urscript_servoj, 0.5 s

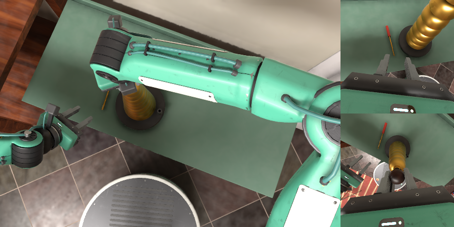R joints 112 14 -114 99 110 -69 53, 540 12 340, 0 1 -100, 40 -92 -1, 32. L joints 77 56 -117 131 16 -47 73, 473 165 156, 53 -35 -77, -56 -83 0, 38. Torso joints 692. Base. Camera 368 -99 1081, 14 1 -99, 9 -100 1
servoj([1.9582, 0.2386, -1.9905, 1.7215, 1.9131, -1.2060, 0.9318]) # right
rq_move(180) # right
servoj([1.3451, 0.9740, -2.0475, 2.2787, 0.2761, -0.8277, 1.2716]) # left
rq_move(167) # left
set_torso([0.692])
set_base([0.000, 0.000, 0.0000])

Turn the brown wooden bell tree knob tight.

servoj([2.0501, 0.1934, -2.1063, 1.7192, 2.0168, -1.1081, 1.8584]) # right
rq_move(203) # right
servoj([1.3453, 0.9732, -2.0474, 2.2789, 0.2765, -0.8287, 1.2718]) # left
set_base([0.000, 0.000, -0.0005])
